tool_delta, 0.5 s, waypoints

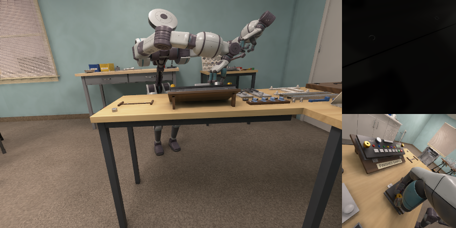R 292 157 1003, -3 100 -3, -92 -3 -39, 10, tips 21 41 153, 33 71 154, 9 71 154. L 600 -49 1309, 0 100 1, 100 0 -2, 4, tips 25 -41 134, 26 -75 135, 9 -54 93. Base. Camera 969, -2 31 95, 100 5 0

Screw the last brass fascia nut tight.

R502501500499497564490t504531488i497485494m498485493 L499499500t500500500i500500500m500499500 B500500500
